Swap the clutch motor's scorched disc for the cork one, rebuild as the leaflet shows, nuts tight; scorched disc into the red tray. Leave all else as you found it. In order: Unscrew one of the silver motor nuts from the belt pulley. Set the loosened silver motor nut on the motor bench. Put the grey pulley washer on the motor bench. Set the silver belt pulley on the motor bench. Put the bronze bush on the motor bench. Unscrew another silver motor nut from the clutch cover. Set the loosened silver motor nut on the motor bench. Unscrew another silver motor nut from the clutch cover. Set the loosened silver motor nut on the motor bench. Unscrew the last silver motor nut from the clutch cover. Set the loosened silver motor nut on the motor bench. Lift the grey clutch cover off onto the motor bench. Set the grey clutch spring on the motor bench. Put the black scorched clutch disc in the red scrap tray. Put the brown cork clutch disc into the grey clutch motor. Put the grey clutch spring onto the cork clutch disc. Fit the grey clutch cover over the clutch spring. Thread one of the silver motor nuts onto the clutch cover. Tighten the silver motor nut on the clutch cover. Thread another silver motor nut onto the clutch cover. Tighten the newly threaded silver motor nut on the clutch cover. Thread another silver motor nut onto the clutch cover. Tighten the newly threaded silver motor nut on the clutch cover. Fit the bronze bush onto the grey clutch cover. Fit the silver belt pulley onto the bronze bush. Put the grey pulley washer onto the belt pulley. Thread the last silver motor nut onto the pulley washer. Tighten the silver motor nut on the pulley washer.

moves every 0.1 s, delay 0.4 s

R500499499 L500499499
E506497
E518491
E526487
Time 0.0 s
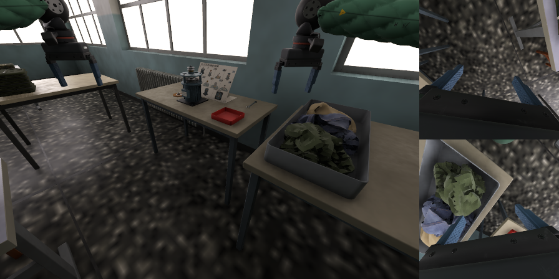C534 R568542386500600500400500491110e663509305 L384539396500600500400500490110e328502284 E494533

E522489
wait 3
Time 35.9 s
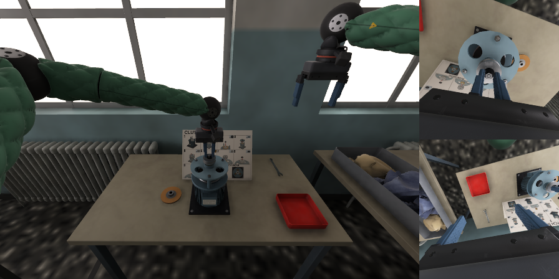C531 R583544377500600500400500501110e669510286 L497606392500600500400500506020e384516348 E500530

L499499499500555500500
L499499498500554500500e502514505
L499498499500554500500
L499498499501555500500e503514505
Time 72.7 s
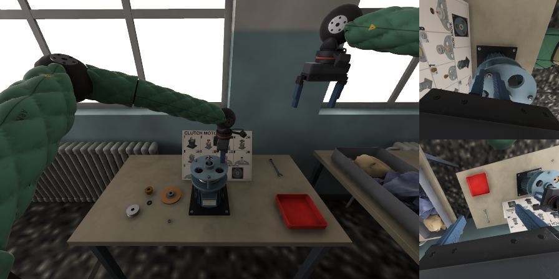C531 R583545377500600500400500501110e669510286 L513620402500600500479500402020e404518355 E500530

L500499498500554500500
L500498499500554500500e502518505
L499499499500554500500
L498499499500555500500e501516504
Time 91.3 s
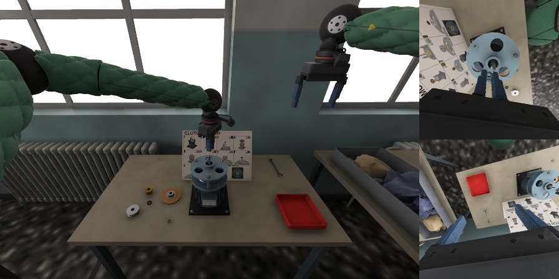C531 R583545377500600500400500501110e669510286 L495600394500600500441500419012e385511346 E500530

L447526476500535501500e457526475
L450535478500535500500e464527477
L458543480500535500500e470529481
L465552483500536501500e478532488
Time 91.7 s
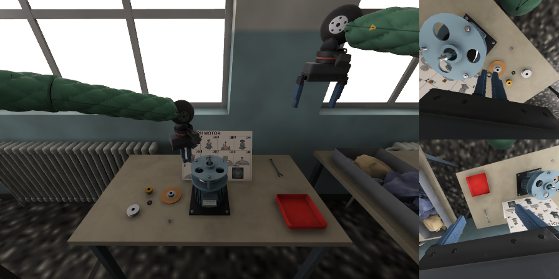C531 R584545377500600500400500501110e670510286 L471608382500600500408500462012e360519335 E500530

L474555488500535501500e488531496
L481559491500535500500e494530501
L486563493500536500500e501531507
L493561496501535500500e508529513
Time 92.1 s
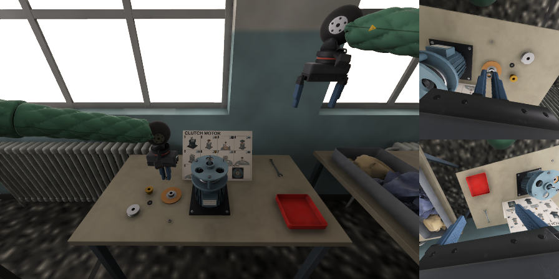C531 R584545377500600500400500501110e670510287 L450625374500600500401500515012e342530324 E500530

L497561498501534500500e511528516
L498554498500524500500e513528516
L499542499500513500500e511523513
L500528499e508520509
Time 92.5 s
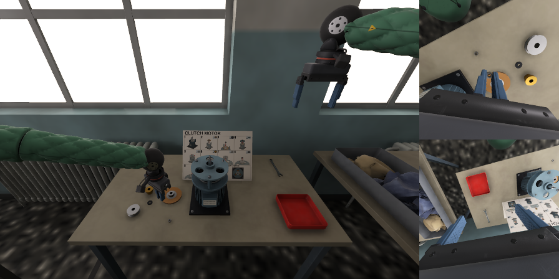C531 R584545378500600500400500501110e670510287 L443652370500600500423500564012e338543322 E500530

L500514499501501500500e502518503
L499504498
L499500499
hold
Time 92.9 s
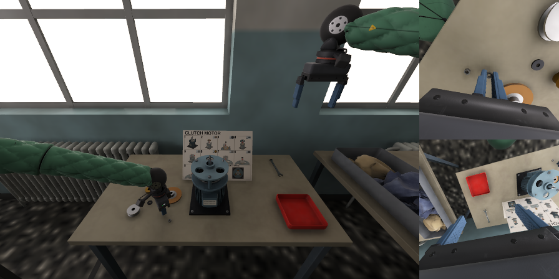C531 R584545377500600500400500501110e670510286 L442673370500600499447501585012e342554328 E500530

hold
L499500499500500500514
hold
hold
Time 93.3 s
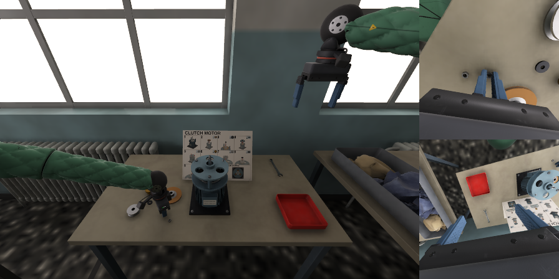C531 R584544377500600500400500501110e670510287 L442677370500600500447500585012e342558328 E500530

hold
L500497499
L500486499
L500472499500502500500
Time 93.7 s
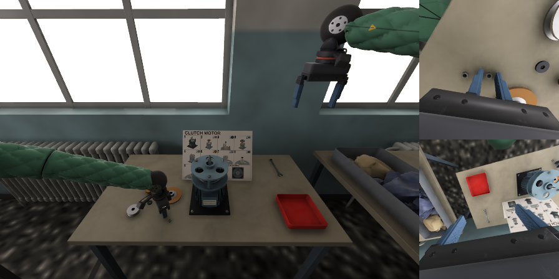C531 R584545377500600500400500501110e670510287 L442677370500600500447500585026e342558328 E500530

L499456499500512500500e495480494
L500443500500523500500e495470493
L502439501500531500500e498469494
L505438503500536500500e501470496
L509439507500539500500e505473500
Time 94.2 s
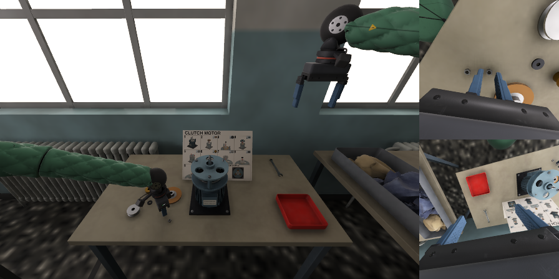C531 R584544377500600500400500501110e670510286 L442671370500600500448500586026e340555326 E500530

L514441512500538500500e510474505
L521445517500538500500e519475513
L527451521500538501500
L533459526500538501500
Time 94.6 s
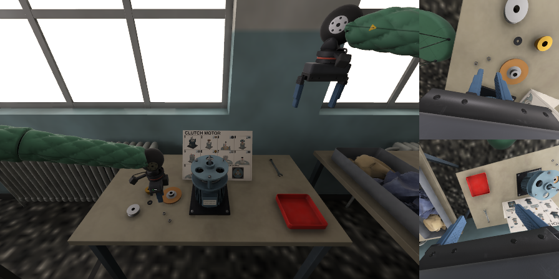C531 R584544377500600500400500501110e670510287 L443649371500600500483500599026e338541322 E500530

L538468531500537500500
L542479534500537500500e544495535
L545487536500538500500e549499537
L543498534500538500500e547508535
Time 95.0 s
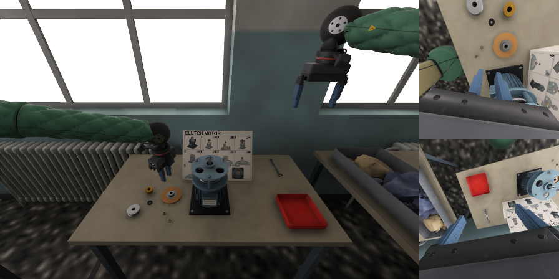C531 R584545378500600500400500501110e670510287 L453622379500600500548500588026e344530325 E500530

L535509529500537500500e540516530
L521518517501531499500e527520521
L507522505501523499500e513520512
L499516500501513499500e507514507
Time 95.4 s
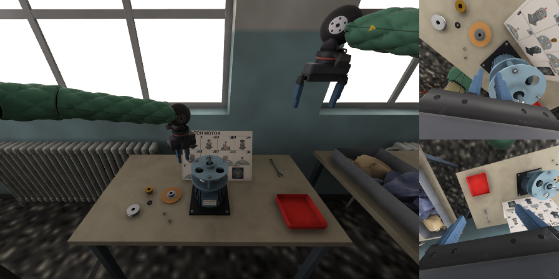C531 R584545377500600500400500501110e670510286 L471612393500600499588501548026e361526339 E500530

L498506499501504499474e505510505
Le505507504
L499500499
hold
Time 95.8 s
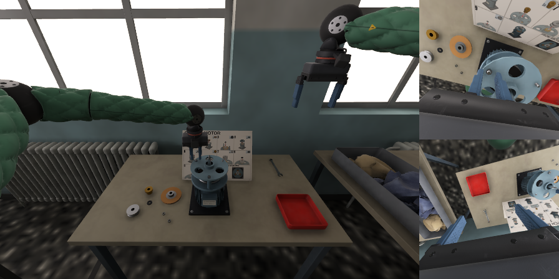C531 R583545377500600500400500501110e669510286 L481618402499600499600501502026e371532346 E500530

hold
hold
hold
hold
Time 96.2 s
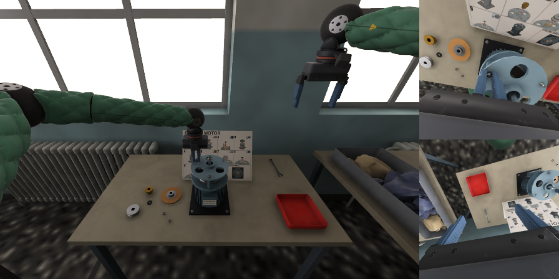C531 R584544377500600500400500501110e670510286 L482620402500600500600500499012e372533347 E500530

L499499499500477500500
L499499499500455500500e508498504
L499499499500447500500
L499499499500447500500e507496503
L499499499500446500500
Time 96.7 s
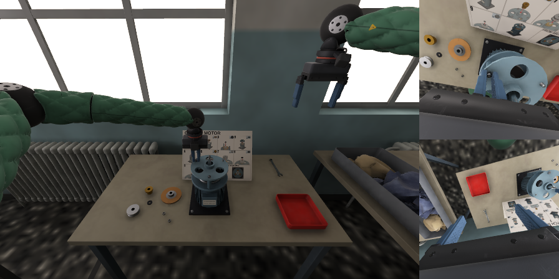C531 R584544377500600500400500501110e670510286 L482620402500600500600500499012e372533347 E500530

L499499499500445500500e508494503
L499499499500445500500
L499499499500444500500e509494503
L499499499500445500500
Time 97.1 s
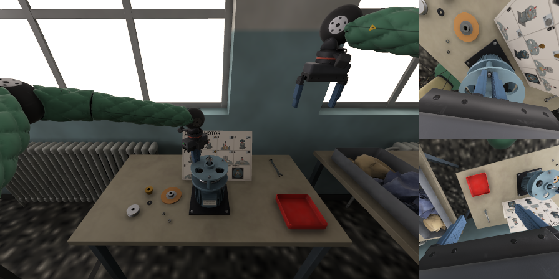C531 R584545377500600500400500501110e669510286 L482620402500600500568500574012e373530347 E500530

L499499499500446500500e509494503
L499499498500444500500
L499499498500445500500e510493503
L499499498500446500500
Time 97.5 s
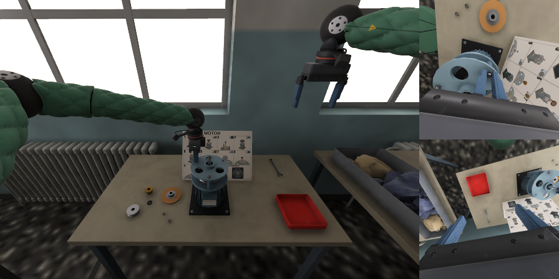C531 R584545377500600500400500501110e669510286 L482620402500600500490500600012e374526346 E500530

L499499498500444500500e511492503
L499499498500445500500e512491503
L499499498500445500500e512491503
L499499498500444500500
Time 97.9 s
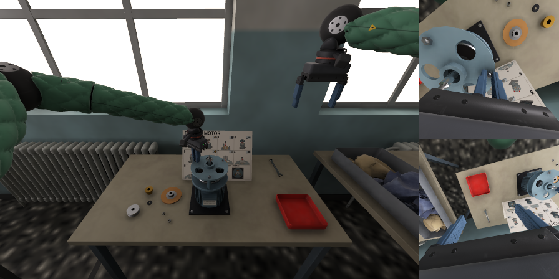C531 R583545377500600500400500501110e670510286 L482620402500600500426500567012e376521346 E500530

L499499498500445500500e513492503
L499499498500445499500e514489502
L500499498500446499500
L500499498500444500500e516488502
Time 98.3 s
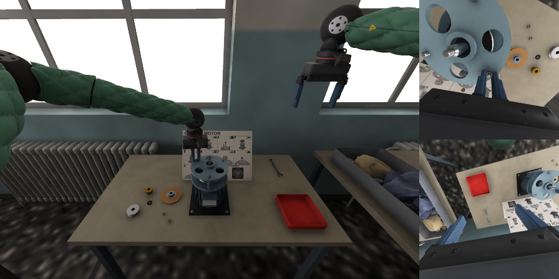C531 R584545377500600500400500501110e669510286 L482620402500600500402500478012e379515345 E500530

L500499498500446500500
L500499498500465500500
L500499498500485500500
hold
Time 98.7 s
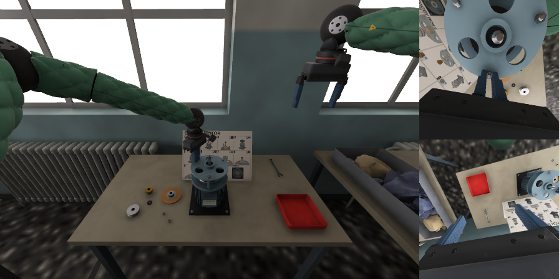C531 R584545377500600500400500501110e669510286 L481620402500600500452500412012e383509344 E500530

hold
L500499498500501499510
L500499498500501499508
hold
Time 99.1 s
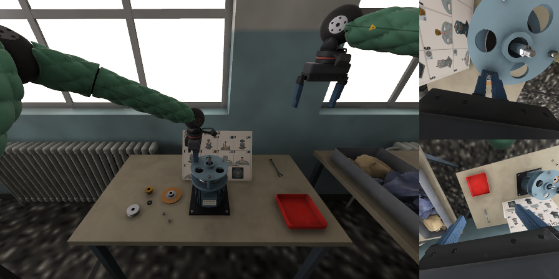C531 R583545377500600500400500501110e669510286 L481620402499600500494500400012e386504344 E500530

hold
L499499500500502500500
L498499500500519500500e502510506
L499499499500540500500
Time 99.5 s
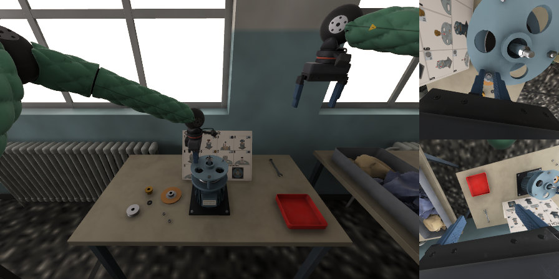C531 R583545377500600500400500501110e669510286 L482620402500600500493500400020e386504344 E500530

L499498498500551500500e494521507
L499499498500554500500
L499498499501554500500e495521506
L499500499500554500500
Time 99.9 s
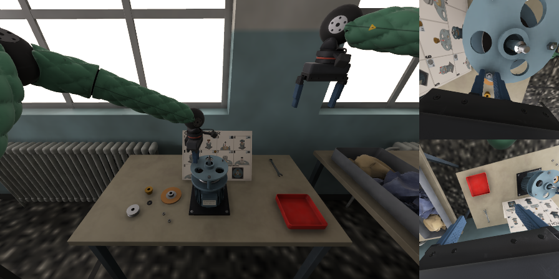C531 R583545377500600500400500501110e669510286 L481620402500600500473500404020e385505344 E500530

L499499499500555500500e497520506
L499499499500554500500
L499498499500555500500e499518506
L499499499500554500500
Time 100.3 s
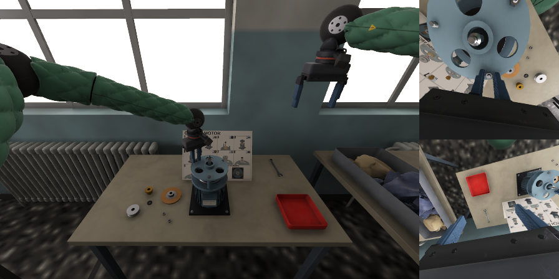C531 R583545377500600500400500501110e669510286 L482620402500600500411500454020e381512345 E500530

L499499499500553500500e499516505
L499499499500555500500
L499499499500554500500e500516505
L499499499500554500500
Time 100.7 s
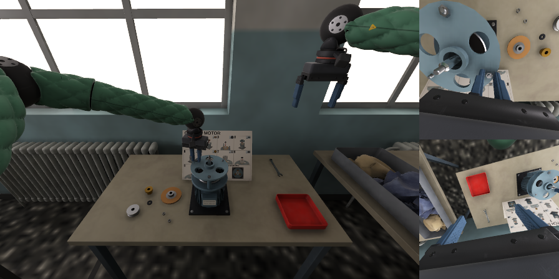C531 R583545377500600500400500501110e669510286 L482620402500600500404500526020e377518345 E500530

L500498499500555500500e501515505
L499499498500555500500e503513505
L499499499501554500500
L499499499501555500500e501513504
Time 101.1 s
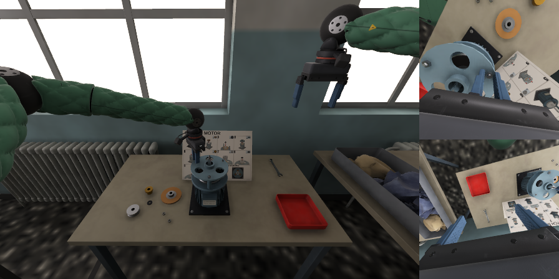C531 R583545377500600500400500501110e669510286 L481621402500600500453500588020e375524346 E500530

L498499499500554500500
L499498499500554500500e504512505
L499499499500554500500
L499499499500554500500e503511504
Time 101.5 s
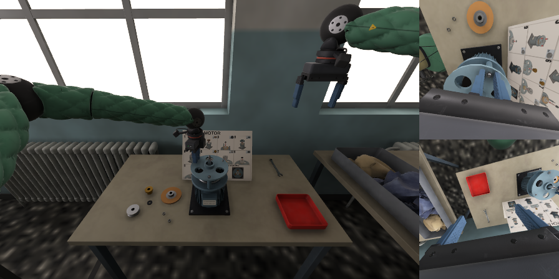C531 R583545377500600500400500501110e669510286 L482620402500600500534500594020e373528346 E500530

L499500498500555500500
L499498499500555500500e503510504
L499499499500554500480
L499498499500540500500e504509504
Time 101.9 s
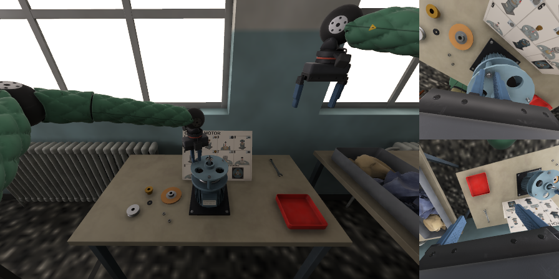C531 R583545377500600500400500501110e669510286 L482620402500600500596500529020e372532347 E500530

L499499498500517500500
hold
hold
L499499499500485500500
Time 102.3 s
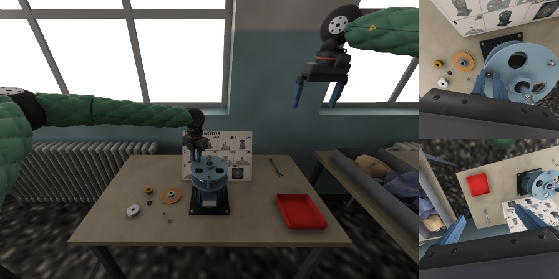C531 R583545377500600500400500501110e669510286 L482621402500600500590500457017e371536347 E500530

L499499499500463500500e506499503
L499499499500450500500
L499499499500446500500e507496503
L499499499500447500500
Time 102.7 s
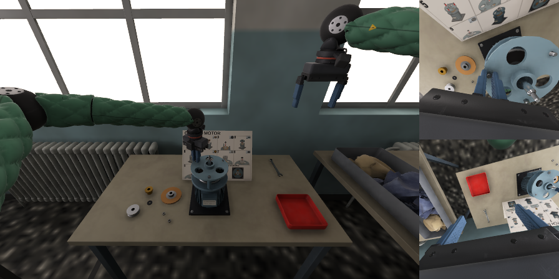C531 R584545377500600500400500501110e669510286 L482620402500600500583500444012e371536347 E500530

L499499499501446500500e507496503
L499499499501444500500
L499499499500445500500e507496503
L499499499500445499500e508494503
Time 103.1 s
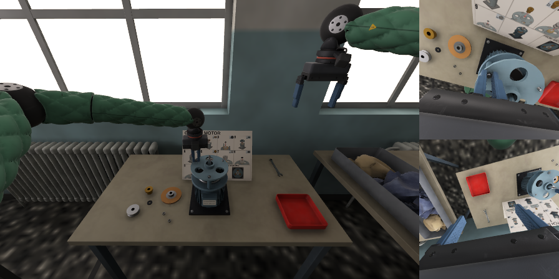C531 R584544377500600500400500501110e669510286 L482620402500600499598500518012e372533347 E500530

L499499499500446500500
L499499499500446500500e508496503
L499499499500446500500
L499499499500447500500e509494503
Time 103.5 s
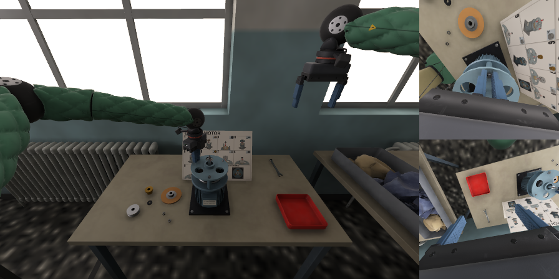C531 R584545377500600500400500501110e670510286 L482620402500600500552500585012e373530347 E500530

L499499499500446500500
L499499499500446500500e509493503
L499499499500446500500
L499499499500445500500e509492502
